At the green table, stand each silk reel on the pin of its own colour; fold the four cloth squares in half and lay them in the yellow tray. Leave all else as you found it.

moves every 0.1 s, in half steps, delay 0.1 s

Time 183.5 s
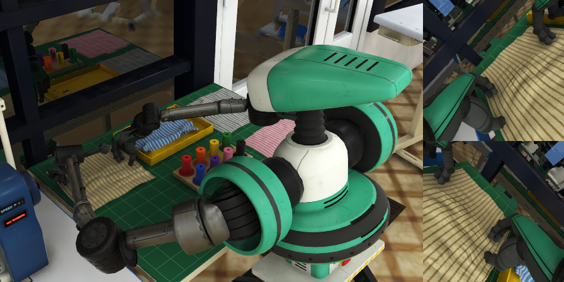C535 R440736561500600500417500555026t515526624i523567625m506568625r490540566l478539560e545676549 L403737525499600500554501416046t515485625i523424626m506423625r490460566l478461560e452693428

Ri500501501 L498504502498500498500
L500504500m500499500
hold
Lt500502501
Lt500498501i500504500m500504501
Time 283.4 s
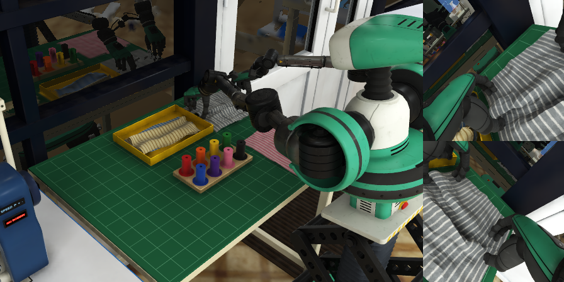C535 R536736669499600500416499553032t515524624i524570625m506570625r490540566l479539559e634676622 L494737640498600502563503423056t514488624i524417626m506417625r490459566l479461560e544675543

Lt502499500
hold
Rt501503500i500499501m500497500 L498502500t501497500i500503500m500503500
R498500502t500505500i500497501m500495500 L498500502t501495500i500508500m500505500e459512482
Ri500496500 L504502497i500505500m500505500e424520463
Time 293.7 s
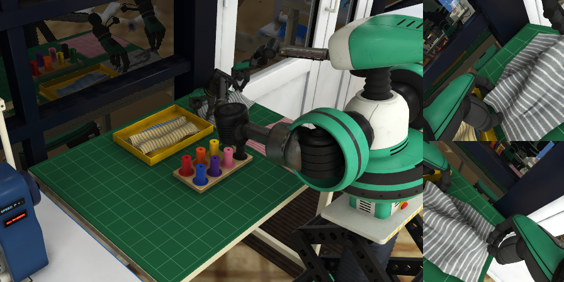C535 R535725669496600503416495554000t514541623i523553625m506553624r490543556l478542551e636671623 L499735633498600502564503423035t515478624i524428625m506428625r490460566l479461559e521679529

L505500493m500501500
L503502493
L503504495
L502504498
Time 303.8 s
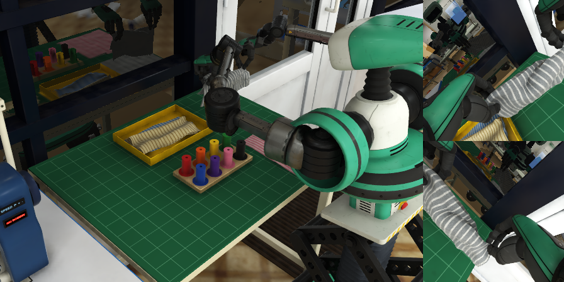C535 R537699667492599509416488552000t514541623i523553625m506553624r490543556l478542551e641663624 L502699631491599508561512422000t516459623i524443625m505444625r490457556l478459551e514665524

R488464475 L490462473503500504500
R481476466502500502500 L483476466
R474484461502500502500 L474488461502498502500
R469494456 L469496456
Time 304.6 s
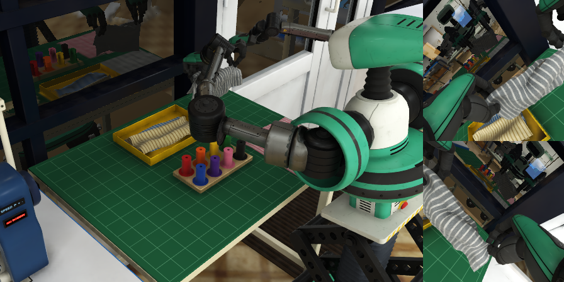C535 R526691651488599512416484551000t514541623i523553625m506553624r490543556l478542551e637659623 L492692615488599511562516423000t516459623i524443625m505444625r490457556l478459551e504663509

R475500465 L477498465500500502500
R479500471 L479498471
R482498474 L482500474
R485498478 L485500478
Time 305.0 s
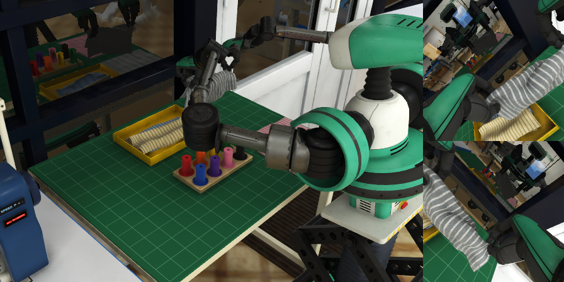C535 R521692644488599512416484551000t514541623i523553625m506553624r490543556l478542551e633659622 L487692608487598512562517423000t516459623i524443625m505444625r490457556l478459551e501664501

R487500482 L487498482
R492500485 L490498487
R495500491 L495500491
R497498496
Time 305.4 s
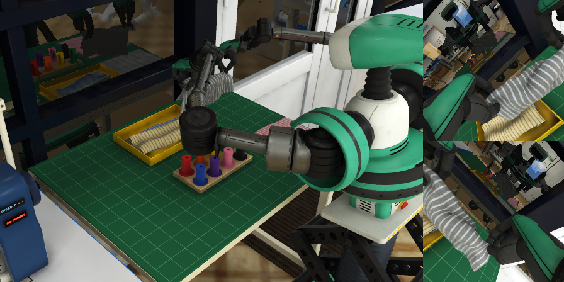C535 R519692640488599512416484551000t514541623i523553625m506553624r490543556l478542551e630658622 L485692605487599511562517423000t516459623i524443625m505444625r490457556l478459551e499664497

hold
hold
hold
hold
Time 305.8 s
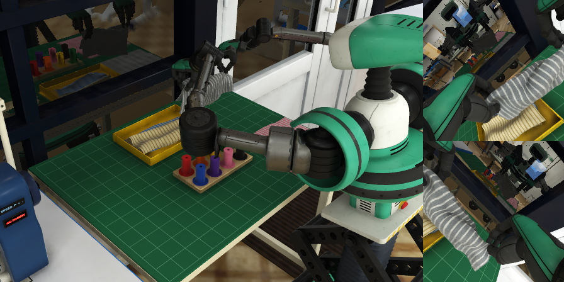C535 R518692640488599512416484551000t514541623i523553625m506553624r490543556l478542551e630658622 L484692604487599511561517423000t516459623i524443625m505444625r490457556l478459551e499665496

hold
hold
B500505500
B500516500
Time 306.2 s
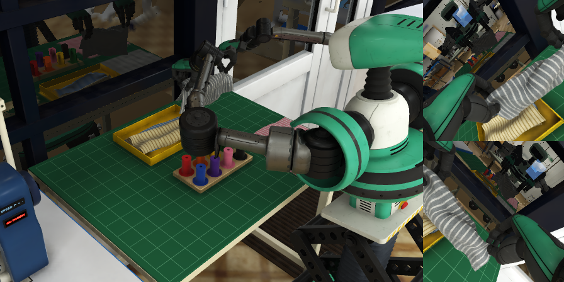C535 R518692640488599512416484551000t514541623i523553625m506553624r490543556l478542551e629658621 L484692604487599511561517423000t516459623i524443625m505444625r490457556l478459551e499665496

B500531500
B499543501
R490498489502500500500 B499551501
B499553501
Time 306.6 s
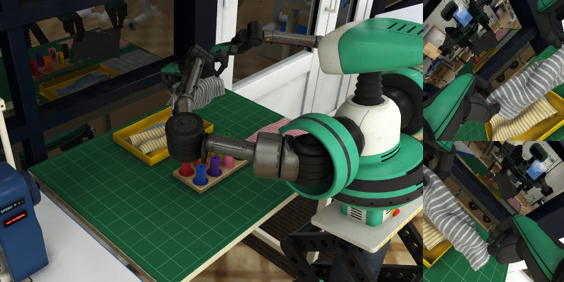C535 R506692628488599512416483551000t514541623i523553625m506553624r490543556l478542551e617658610 L472692592487599511562517423000t516459623i524443625m505444625r490457556l478459551e487664484

B499551501
B499544501
B500534500
B500520500
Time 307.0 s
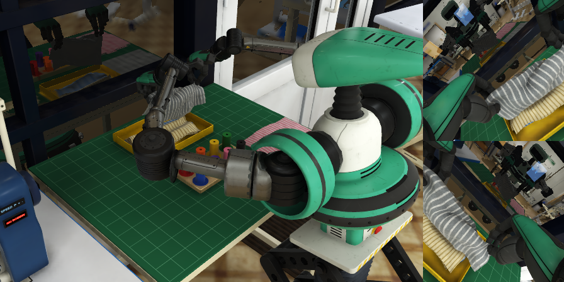C535 R492692615488598513416483551000t514541623i523553625m506553624r490543556l478542551e605658598 L458692579487599511562517423000t516459623i524443625m505444625r490457556l478459551e475665472

hold
hold
hold
hold
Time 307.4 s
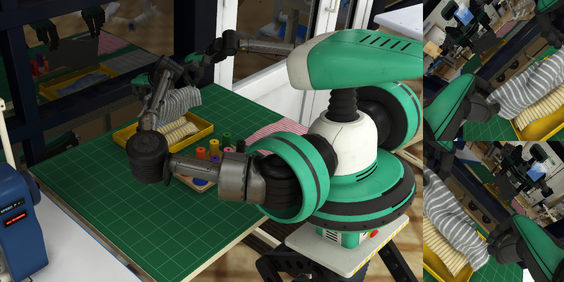C535 R491692613488598512416483551000t514541623i523553625m506553624r490543556l478542551e602658595 L457692577487599511562517423000t516459623i524443625m505444625r490457556l478459551e472665469

hold
hold
hold
hold
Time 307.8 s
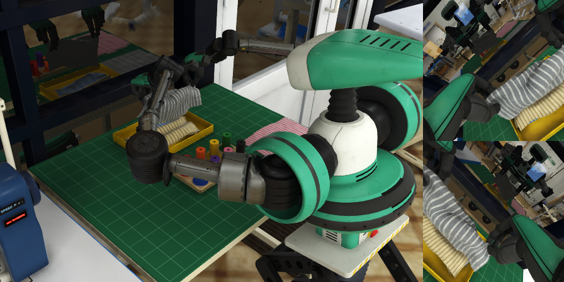C535 R490692613488598512416483551000t514541623i523553625m506553624r490543556l478542551e602658595 L456692577487599511562517423000t516459623i524443625m505444625r490457556l478459551e472665469

hold
hold
hold
R502502498 L502502498
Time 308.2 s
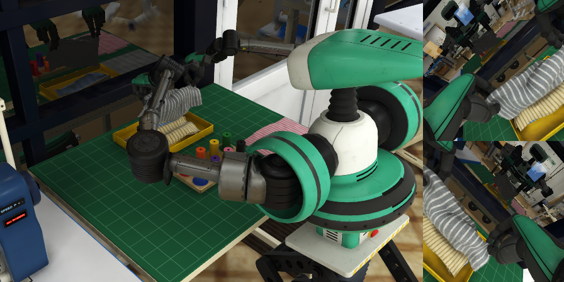C535 R490692613488598512416483551000t514541623i523553625m506553624r490543556l478542551e602658595 L456692577487599511562517423000t516459623i524443625m505444625r490457556l478459551e472665469

R505504495 L505506495
R509508493 L507510493
R511512490 L507512491
R510516488 L508516489
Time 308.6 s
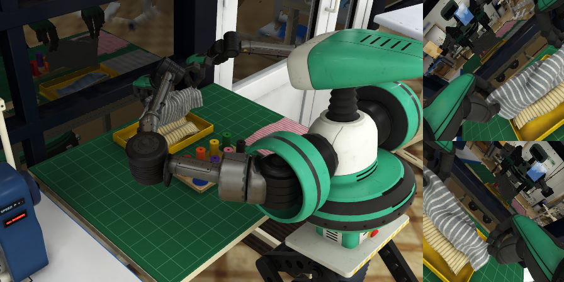C535 R492693612488598512416483551000t514541623i523553625m506553624r490543556l478542551e604659595 L458694576487599511562517423000t516459623i524443625m505444625r490457556l478459551e471666468

R512518486 L510520486
R512518486 L512522486500502500500
R512518488 L514520488
R510522488 L512520488
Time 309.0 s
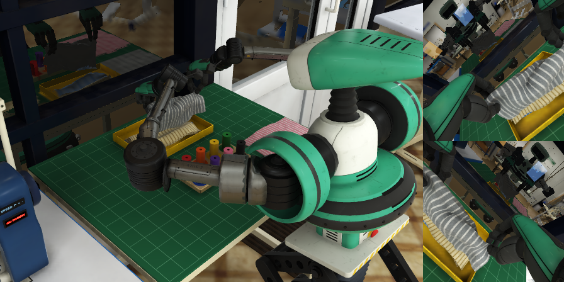C535 R494697609488598512416483551000t514541623i523553625m506553624r490543556l478542551e606660596 L460698573487598512561517423000t516459623i524443625m505444625r490457556l478459551e471667465

R509524491 L510522488
R505524495 L509524491502500498500
R500522498 L509524491
R493518505 L507526491500500500500
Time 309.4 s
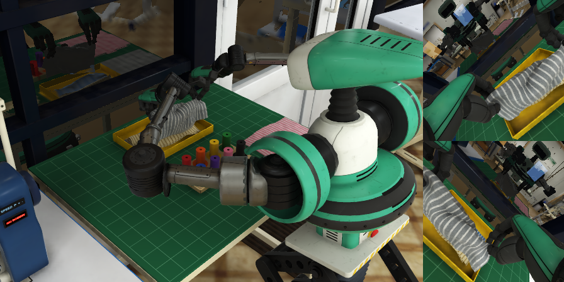C535 R495702608488598512416483551000t514541623i523553625m506553624r490543556l478542551e607662596 L462703571488598512561517423000t516459623i524443625m505444625r490457556l478459551e470670463

R488516512 L507524495
R484514515 L506524497
R484514515500500502500 L504526499
R484514515 L500526502
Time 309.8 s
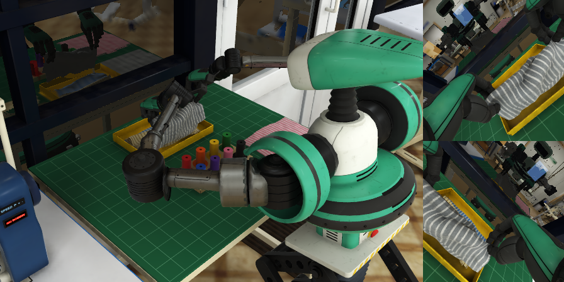C535 R493706610488598512416483551000t514541623i523553625m506553624r490543556l478542551e605664596 L463709570487598512561517423000t516459623i524443625m505444625r490457556l478459551e470672461

R484514515 L501526504e501504504
R486512512 L499522506
R487512510 L499518506
R491508507 L499512504
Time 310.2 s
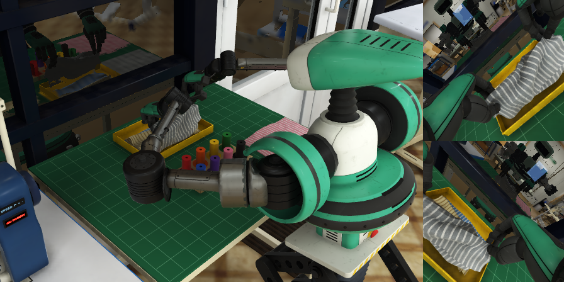C535 R489709613487598512416483551000t514541623i523553625m506553624r490543556l478542551e602666595 L463714571487598512561517423000t516459623i524443625m505444625r490457556l478459551e471673462

R495506505 L498510502
hold
hold
hold
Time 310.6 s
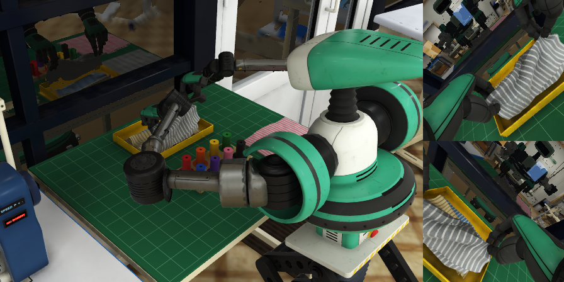C535 R488710614487598512416483551000t514541623i523553625m506553624r490543556l478542551e600666595 L463716572487598512561517423000t516459623i524443625m505444625r490457556l478459551e471674463

hold
hold
R498498502
R494496503 L498500502
R493494505 L497500505
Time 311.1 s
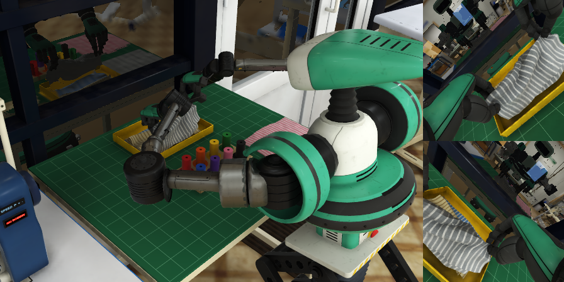C535 R488710615487598512416483551000t514541623i523553625m506553624r490543556l478542551e600666595 L463716572487598512561517423000t516459623i524443625m505444625r490457556l478459551e471674463

R491494509 L497502505
R490494512 L497502507
R487494510 L495502509
R486494512 L493500509
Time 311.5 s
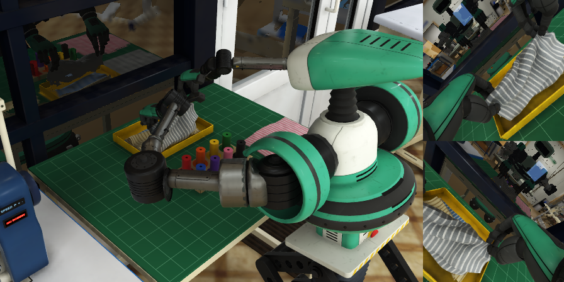C535 R486709616487598512416483551000t514541623i523553625m506553624r490543556l478542551e598666594 L462716573487598512561517423000t516459623i524443625m505444625r490457556l478459551e471675463

R486494512 L493500507
R487494510 L495500507
R489494510 L497502507
R493494507 L497500505
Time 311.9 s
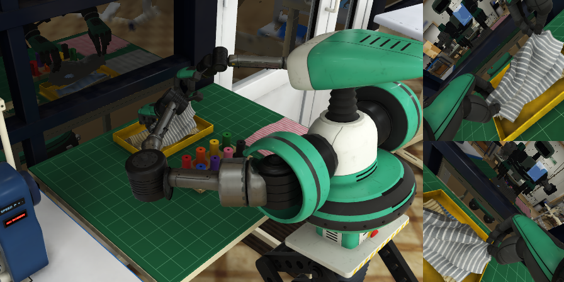C535 R483708619487598512416483551000t514541623i523553625m506553624r490543556l478542551e595666593 L460717575488599512561517423000t516459623i524443625m505444625r490457556l478459551e472675465

R495496505 L498500502
hold
hold
L500500500
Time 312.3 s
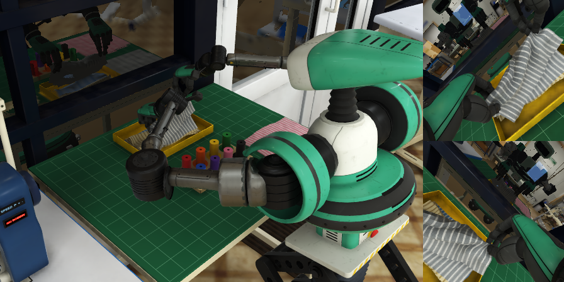C535 R482707620487598512416482551000t514541623i523553625m506553624r490543556l478542551e593665592 L460717575487598512561517423000t516459623i524443625m505444625r490457556l478459551e472675466

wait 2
R502500498
R505502495
R511506492
R513508490 L500500498
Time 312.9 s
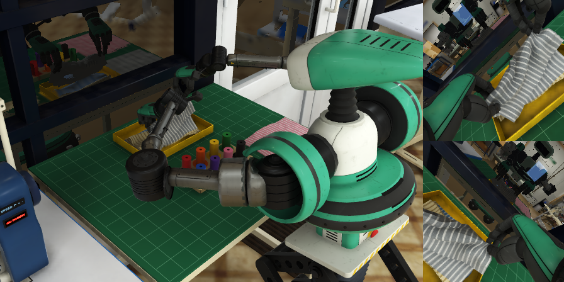C535 R482708619487598512416482551000t514541623i523553625m506553624r490543556l478542551e594666592 L460717575487598512561517423000t516459623i524443625m505444625r490457556l478459551e472675466

R515508490500500498500
R516508487 L499500496
R518510485
R518512485 L501500496
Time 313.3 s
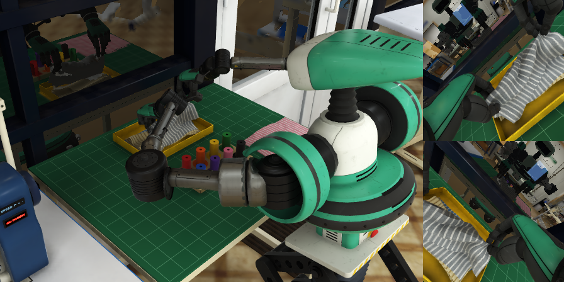C535 R486710617488598512416483551000t514541623i523553625m506553624r490543556l478542551e597666593 L460717575487598512561517423000t516459623i524443625m505444625r490457556l478459551e472675465

R516514487
R514514486498500500500 L500500498
R514514488 L500500498
R513514490 L499502496
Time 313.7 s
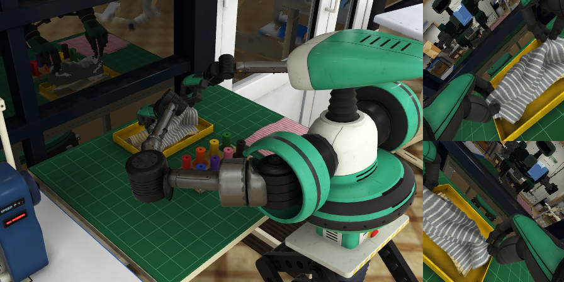C535 R489713614487599512416483551000t514541623i523553625m506553624r490543556l478542551e602668595 L460718575487598512561517423000t516459623i524443625m505444625r490457556l478459551e472675465

R509516493
R505516495
R504512497 L500500498
R502508498 L500500498500498500500
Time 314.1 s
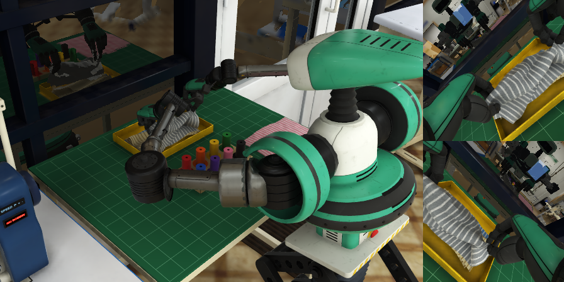C535 R491716613488599512416483551000t514541623i523553625m506553624r490543556l478542551e603669595 L460718574487598512561517423000t516459623i524443625m505444625r490457556l478459551e472675464

hold
hold
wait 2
R500494500
R500490500 L502496498
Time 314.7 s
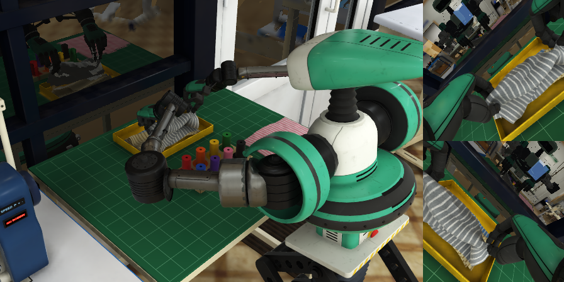C535 R491717613488599512416483551000t514541623i523553625m506553624r490543556l478542551e603669595 L460718574487598512562517423000t516459623i524443625m505444625r490457556l478459551e472676464

R500486500
R502482498502500500500 L500494500
R502478498 L500494500
R504476497 L500494500500502500500
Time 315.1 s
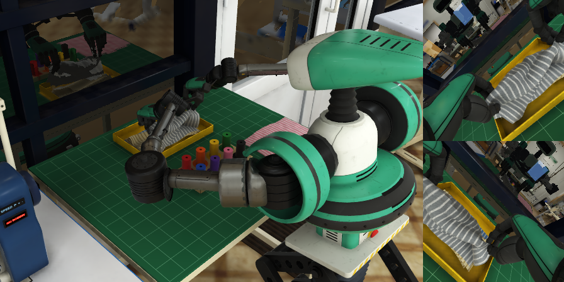C535 R491714612488598512416483551000t514541623i523553625m506553624r490543556l478542551e603668595 L460717574487598512562517423000t516459623i524443625m505444625r490457556l478459551e471675464

R504478497 L500496498
R503480495 L500494498
R504484497
R504488497
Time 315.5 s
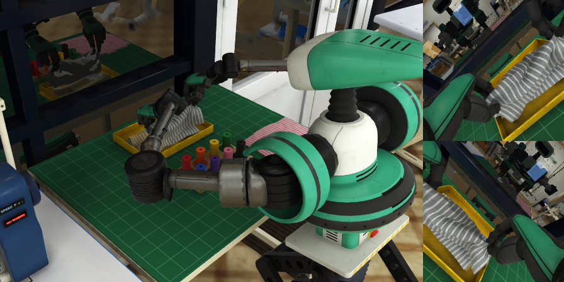C535 R491709612488598513416483551000t514541623i523553625m506553624r490543556l478542551e604666596 L460716574488598512561517423000t516459623i524443625m505444625r490457556l478459551e471675464

L500498500
hold
hold
hold
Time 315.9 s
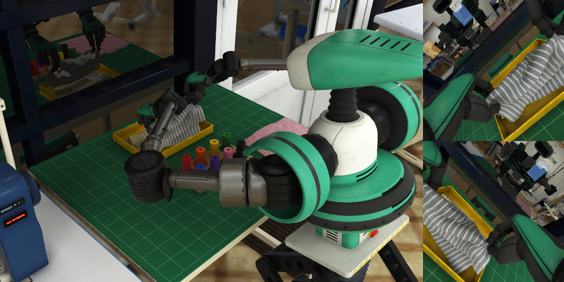C535 R492709612488598512416483551000t514541623i523553625m506553624r490543556l478542551e604666596 L460716574488598512561517423000t516459623i524443625m505444625r490457556l478459551e471675464

hold
hold
hold
hold
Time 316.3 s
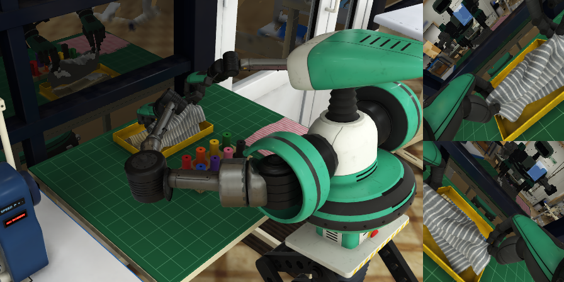C535 R492709612488598512416483551000t514541623i523553625m506553624r490543556l478542551e604666596 L460716574487598512561517423000t516459623i524443625m505444625r490457556l478459551e471675464

hold
hold
hold
hold
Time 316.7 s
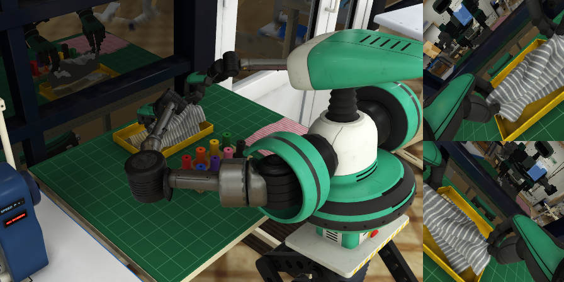C535 R492709612488598512416483551000t514541623i523553625m506553624r490543556l478542551e604666596 L460716574487598512561517423000t516459623i524443625m505444625r490457556l478459551e471675464

R500502500
R500506500 L500502500
R500510500
R502514498500500502500 L500502500
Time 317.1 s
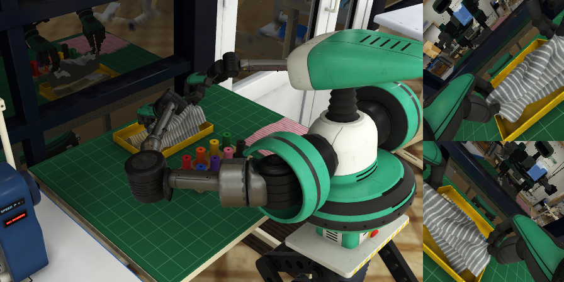C535 R492710612488598512416483551000t514541623i523553625m506553624r490543556l478542551e604666596 L460716574487598512561517423000t516459623i524443625m505444625r490457556l478459551e471675464

R502516498 L500502500
R502516500 L500504500
R502516500 L500504500502500500500
R500518500 L498504502
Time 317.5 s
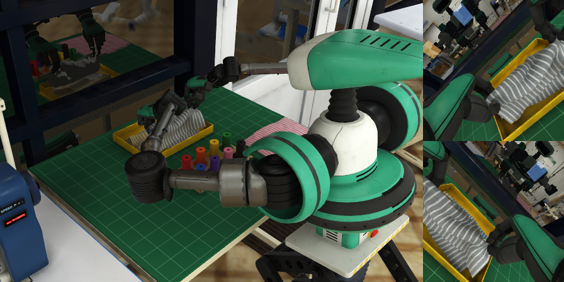C535 R492713611487598513416482551000t514541623i523553625m506553624r490543556l478542551e604667596 L459717574487598512561517423000t516459623i524443625m505444625r490457556l478459551e471675464

R500518500 L498504502
R500518500 L500504500
R500516500 L500504500
R500514500
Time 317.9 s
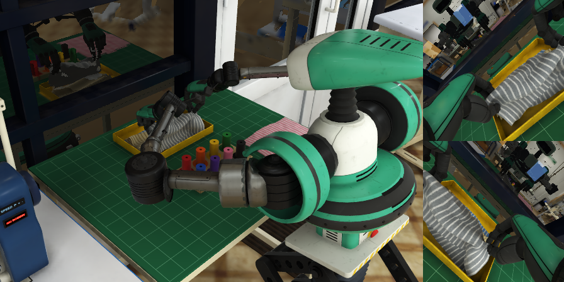C535 R492717612487598512416482551000t514541623i523553625m506553624r490543556l478542551e604669595 L459718574488598513561518423000t516459623i524443625m505444625r490457556l478459551e472676464

R498510500 L500502500
R498508500 L500502500
R500504500
L500500500
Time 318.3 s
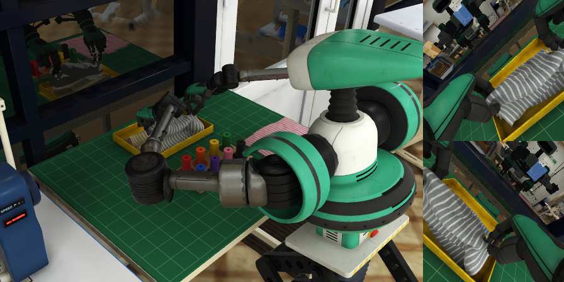C535 R492720612487598512416482551000t514541623i523553625m506553624r490543556l478542551e604670595 L459719574488598513561518423000t516459623i524443625m505444625r490457556l478459551e472676464

hold
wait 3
R500494500 L500498500
R502490500 L500496500
R502484500 L500494498
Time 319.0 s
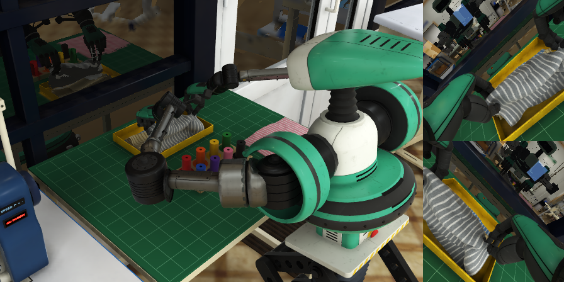C535 R492719612487598512416482551000t514541623i523553625m506553624r490543556l478542551e604670595 L459719574488598513561518423000t516459623i524443625m505444625r490457556l478459551e472676464

R502478500 L502494498
R502474498 L502492498498500502500
R502474498498500500500 L502492500
R502474498 L502492500
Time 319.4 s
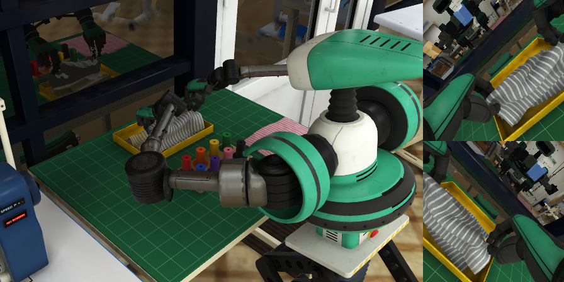C535 R492714611487598512416482551000t514541623i523553625m506553624r490543556l478542551e605668596 L459717574487598512561518423000t516459623i524443625m505444625r490457556l478459551e472676464

R504476497 L502494498
R507480493 L501494496
R511484490 L501496496
R510494488 L502498498
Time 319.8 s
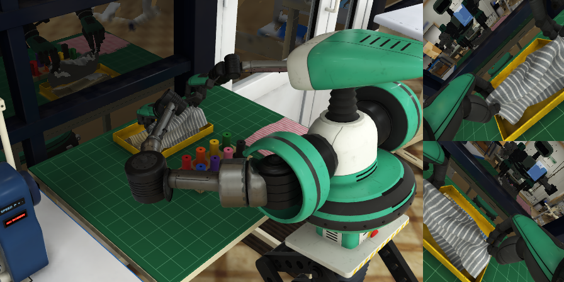C535 R493710610487598512416483551000t514541623i523553625m506553624r490543556l478542551e605667596 L459716574487598512561518423000t516459623i524443625m505444625r490457556l478459551e471675464

R511504490 L502500498
R509514493 L502502498
R505516495 L502502498
R501516496 L502502500
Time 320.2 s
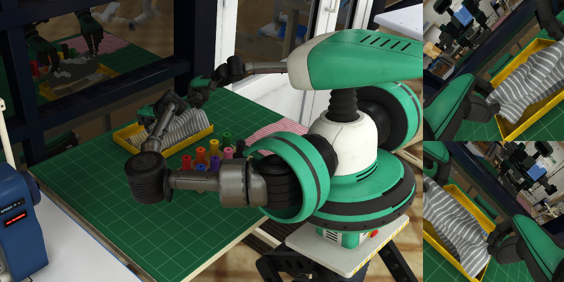C535 R495712609487598512416483551000t514541623i523553625m506553624r490543556l478542551e608667596 L460717573487598512561518423000t516459623i524443625m505444625r490457556l478459551e471675464

R500512498 L502502500
hold
hold
hold
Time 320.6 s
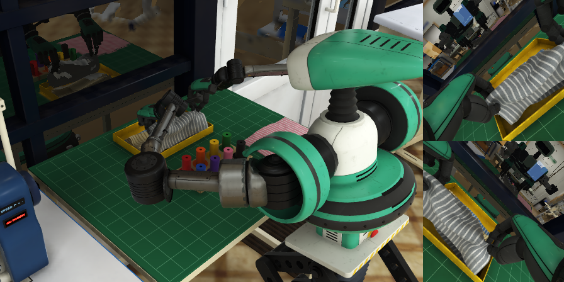C535 R495713608487598512416483551000t514541623i523553625m506553624r490543556l478542551e607668596 L460717573487598512561518423000t516459623i524443625m505444625r490457556l478459551e471676464

hold
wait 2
R500504500 L500502500e500494502
R500508502 L498506502
R498512502500500498500 L497508505500498498500
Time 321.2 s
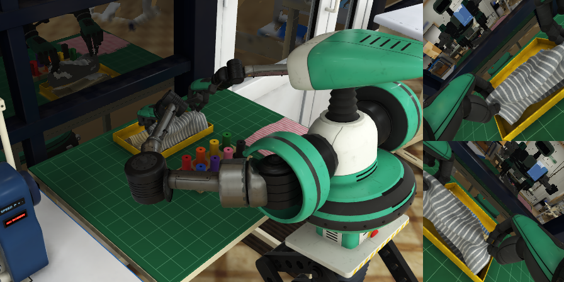C535 R495714608487598512416483551000t514541623i523553625m506553624r490543556l478542551e607668596 L460717573487598512561518423000t516459623i524443625m505444625r490457556l478459551e471675464

R496516503 L495512505
R495516505502500500500 L493514507
R495518507 L493516507
R493518507 L491516507
